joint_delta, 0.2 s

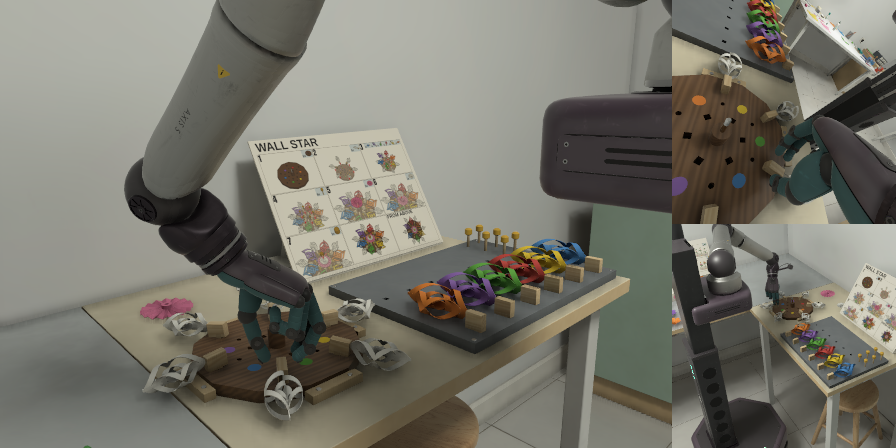R joints -69 85 -46 73 -142 -77 -40, 411 252 39, 0 0 -100, -49 -87 0, 24, tips 14 27 124, 24 66 125, 7 66 125, -10 42 59, -22 40 53. Torso joints 835. Base. Camera -92 581 339, 74 -62 -24, -65 -76 -3

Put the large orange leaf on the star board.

R500449482546501469511500t501500500i500501500m500501500r500499504l501499503 B500500500
